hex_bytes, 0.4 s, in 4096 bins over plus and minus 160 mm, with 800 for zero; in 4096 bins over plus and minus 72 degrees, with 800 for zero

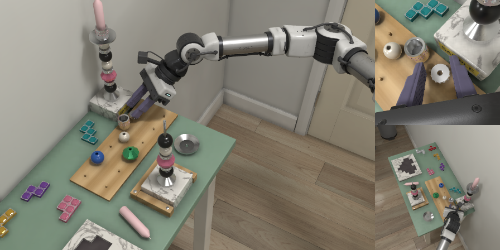R -134 937 884, -67 69 -28, -38 0 92, 34. Camera 977, 1 75 66, 100 -1 0

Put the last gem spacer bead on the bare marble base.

78B800870800800800B2F
